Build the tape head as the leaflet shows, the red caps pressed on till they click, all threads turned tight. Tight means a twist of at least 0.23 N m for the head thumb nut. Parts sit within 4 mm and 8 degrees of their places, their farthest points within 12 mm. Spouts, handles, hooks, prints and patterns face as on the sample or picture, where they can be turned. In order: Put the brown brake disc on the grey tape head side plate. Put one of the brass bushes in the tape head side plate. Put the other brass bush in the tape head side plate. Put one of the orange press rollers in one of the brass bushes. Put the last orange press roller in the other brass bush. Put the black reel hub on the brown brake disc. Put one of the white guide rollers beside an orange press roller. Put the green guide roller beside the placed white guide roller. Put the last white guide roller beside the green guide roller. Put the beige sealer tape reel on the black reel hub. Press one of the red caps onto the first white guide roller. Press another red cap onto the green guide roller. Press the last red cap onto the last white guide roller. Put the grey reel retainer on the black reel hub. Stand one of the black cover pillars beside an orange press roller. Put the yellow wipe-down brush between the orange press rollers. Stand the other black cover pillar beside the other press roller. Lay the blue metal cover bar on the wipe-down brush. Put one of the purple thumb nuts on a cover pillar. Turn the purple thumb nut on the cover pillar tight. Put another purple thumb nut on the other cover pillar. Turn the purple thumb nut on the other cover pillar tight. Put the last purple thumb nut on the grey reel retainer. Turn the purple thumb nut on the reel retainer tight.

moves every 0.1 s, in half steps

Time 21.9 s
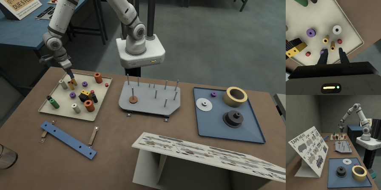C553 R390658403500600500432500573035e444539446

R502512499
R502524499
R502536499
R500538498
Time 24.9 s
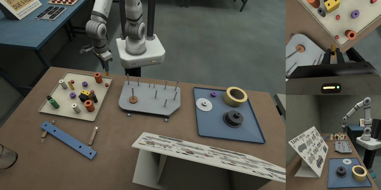C553 R451640399499600500432499573017e479524464

R611466493
R611468493
R611468493
R611472493
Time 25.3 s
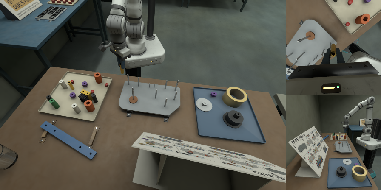C553 R471634398499600500432499573017e485523473

R609480493
R600490493
R576514493
R548534495
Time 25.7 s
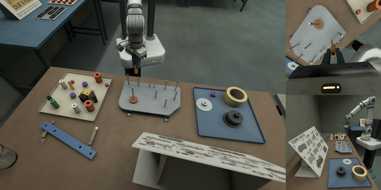C553 R492634396499600500432499573017e487523473

R523538497
R506528499
R500514502
hold
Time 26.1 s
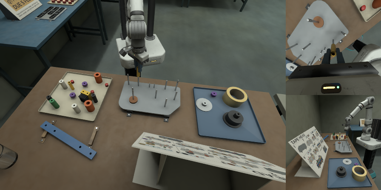C553 R494639396500600500432500573017e488523469

hold
hold
R500506498
R500512498
R500514498
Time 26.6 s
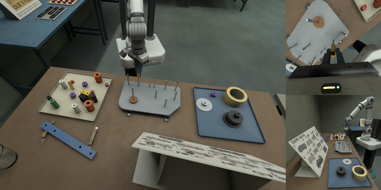C553 R494640396500600500432500573017e488524468

R500514500
R500518502
R500526502
R500538500
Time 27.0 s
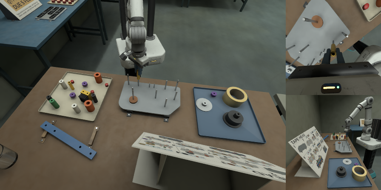C553 R494645396500600500432500573017e488524465

R500548500
R500548500
R500544500
R500538500
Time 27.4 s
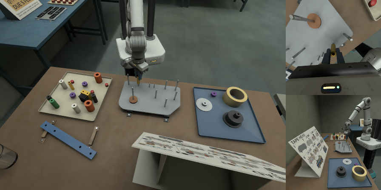C553 R494654396500600500432500573017e489526456

R500534500
R500528500
R500520502
R500510502
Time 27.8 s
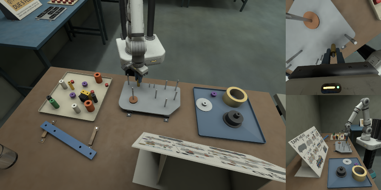C553 R494661396500600500432500573017e489527450

hold
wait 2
R500500500500500500510
hold
hold
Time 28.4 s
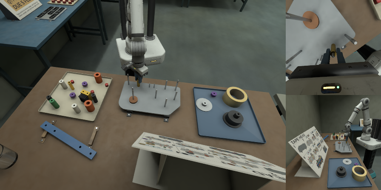C553 R494661396500600500432500573025e489527450

hold
hold
hold
R500484500
R500464498
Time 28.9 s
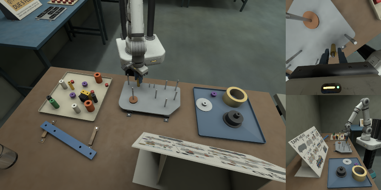C553 R494660396500600500432500573027e489527451

R500438500
R494424501
R464426498
R431440496500502500508
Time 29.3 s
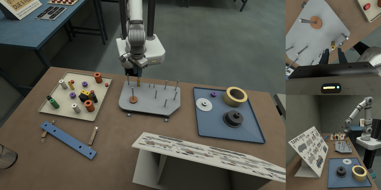C553 R491646396500600500432500573027e488524464

R404466496
R394488496502502500500
R390504497502502500500
R390512497500504502500
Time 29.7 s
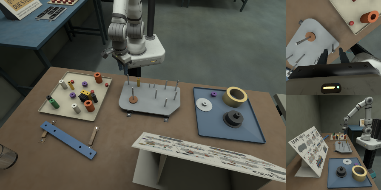C553 R470641395501600500433500574035e484524465

R390514497
R390514497500502502500
R388514494
R388514496501502502500
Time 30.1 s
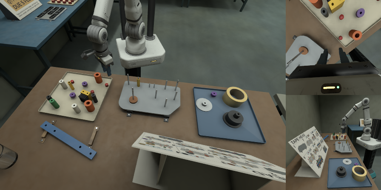C553 R447644394501600500434500575035e477526459

R390514497
R390514497500504502500
R390516497
R390516497
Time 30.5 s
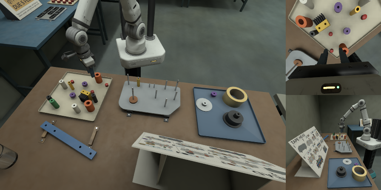C553 R424646394500600500436500577035e466529452

R390516497500502500500
R392516495
R396522496501502502500
R406526498501502502500
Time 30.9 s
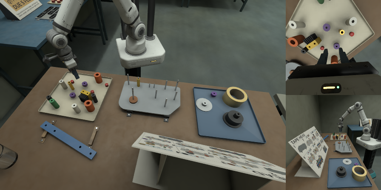C553 R401650393500600500437500578035e453535446

R425532497500502502500
R445534497
R469530499500502502500
R485524501
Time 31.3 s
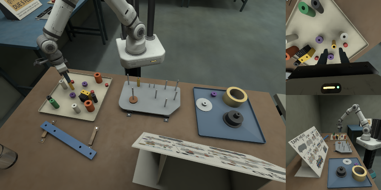C553 R389656393500600500438500578035e443541442

R496514499
hold
hold
hold
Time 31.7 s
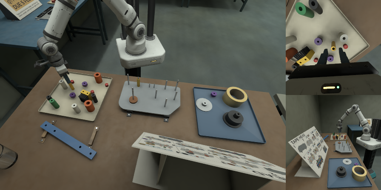C553 R389658393500600500438499579035e442542441

R500510502
R500524502
R500536500
R502538500
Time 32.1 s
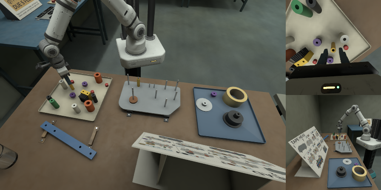C553 R388663393500600500438499579035e441544440

R502532500
R500520500
R500510500
hold
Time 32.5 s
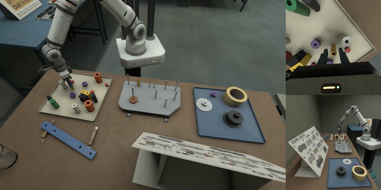C553 R388667393500600500438499579035e439546438

hold
R500500500500500500465
hold
hold
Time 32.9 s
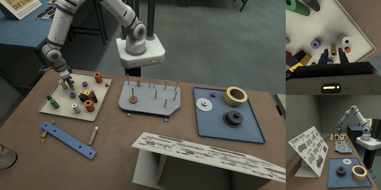C553 R389668393500600500438499579033e439546438

hold
hold
hold
hold
hold
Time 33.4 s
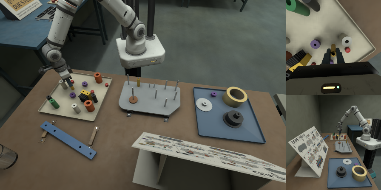C553 R389668393500600500438499579017e439546438

R504484501500498500500
R512468501
R533452500500496500500
R556448499500492500500
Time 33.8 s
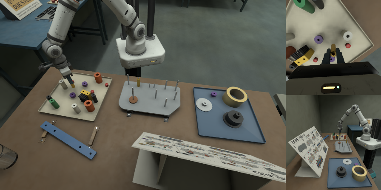C553 R393660393499600500436499577017e443542440

R581452498500488500500
R597460498500484500500
R603468498500484498500
R605474498500484498500
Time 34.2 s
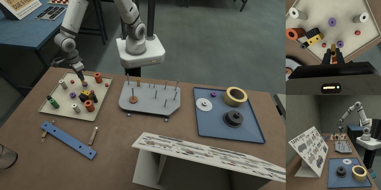C553 R414653392499600500428499570017e456534445

R607478499500484498500
R607478499500484498500
R607478499500484498500
R607478499500484500500
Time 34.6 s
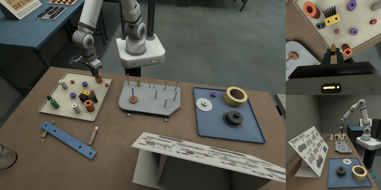C553 R436648392499600500420499561017e469529451

R607478499500484500500
R607478499500482498500
R607480499500482498500
R608480497499484498500
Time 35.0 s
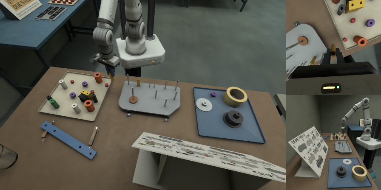C553 R459644392499600500413499550017e479526458

R608478497499484498500
R608478497500484498500
R607478499500484498500
R608478497500484498500
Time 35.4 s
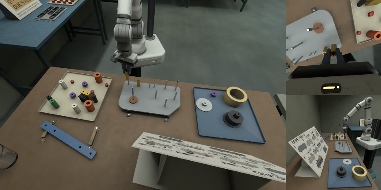C553 R481639391499600500408499540017e485524464

R608478497500484498500
R610480497500484498500
R610480497500484498500
R610478497500484498500
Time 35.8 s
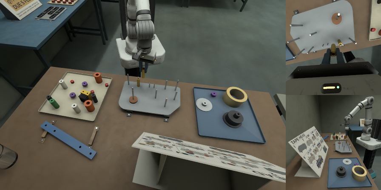C553 R504635391499600500404499528017e489524465

R608480497500484498500
R608482497500484500500
R606490496500484500500
R597500498500486498500
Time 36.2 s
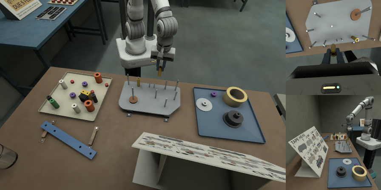C553 R526632391499600500401499517017e494525463

R577514497500488498500
R554526496499492498500
R529530499
R509524498
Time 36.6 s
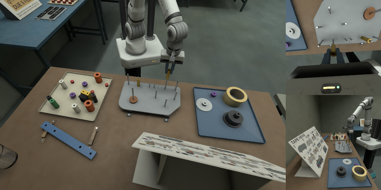C553 R536637390500600500401500512017e499526457

R500512500
hold
hold
R500500500
hold
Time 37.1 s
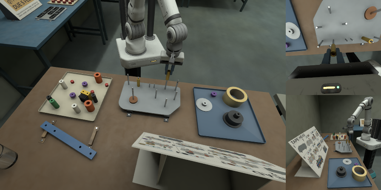C553 R536638390500600499401500512017e499526457

R500506500
R500512500
R500516500
R500516498
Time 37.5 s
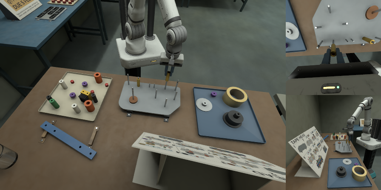C553 R536641390500600500401500512017e500527455

R500518500
R500524500
R500536500
R500548500
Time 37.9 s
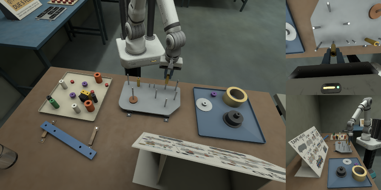C553 R536646390500600500401500512017e502528452

R498550500
R498546501
R500540502
R500534500
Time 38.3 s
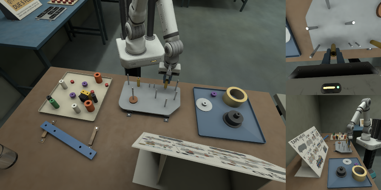C553 R536657390500600500401500512017e505531446

R500528500
R500520500
R500510502
hold
hold
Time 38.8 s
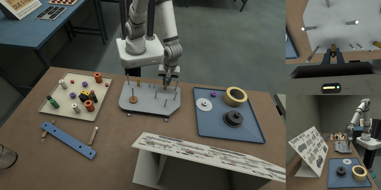C553 R536661390500600499401500512017e507532443

R500500500502500500510
hold
hold
R500500500
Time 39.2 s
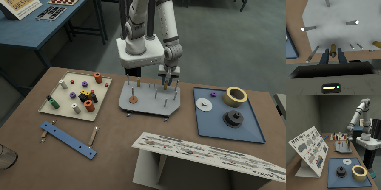C553 R536661390500600500401500512027e507532443

hold
hold
R500482500
R500462500
R496436501
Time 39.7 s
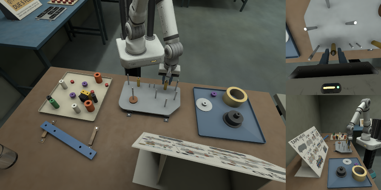C553 R536657390500600500401500512027e505531445

R485420503500500500531
R451428509
R416448515
R397472519
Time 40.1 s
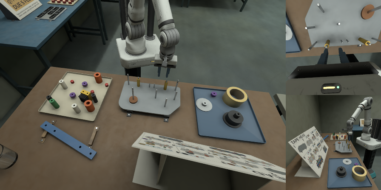C553 R529644391500600500401500512034e497526457

R391490519
R388502521
R386506521
R386508521
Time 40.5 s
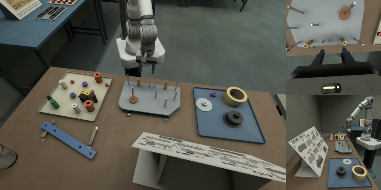C553 R503642396501600500401501512058e489524465

R386508521
R386508521
R384508520
R384508522
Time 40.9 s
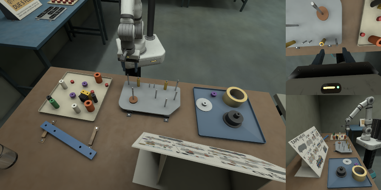C553 R479644401501600500401501512058e486523469

R386508522
R386508521
R386508521
R384510520500498502500
